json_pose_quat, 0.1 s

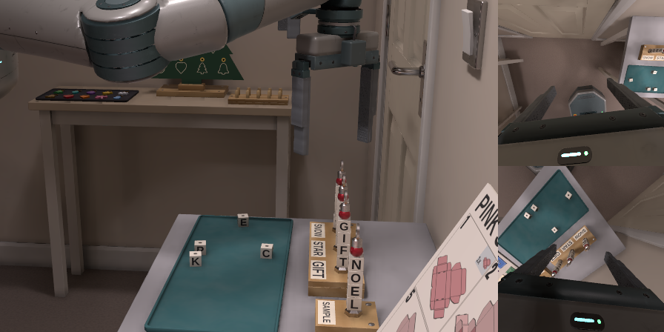R 711 -386 182, 0 0 -100, 86 50 0, 121. L 691 -4 314, 0 0 -100, 0 -100 0, 128. Camera 485 -1440 468, 8 95 -29, 100 -9 0
{"right": {"position": [0.711, -0.386, 0.182], "rotation": [0.001, -0.498, -0.867, 0.002], "gripper": 0.121}, "left": {"position": [0.691, -0.004, 0.314], "rotation": [0.001, -1.000, -0.001, 0.001], "gripper": 0.128}}

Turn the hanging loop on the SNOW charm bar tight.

{"right": {"position": [0.701, -0.391, 0.185], "rotation": [0.001, -0.311, -0.950, 0.002], "gripper": 0.128}, "left": {"position": [0.691, -0.003, 0.314], "rotation": [0.000, -1.000, -0.001, 0.001]}}
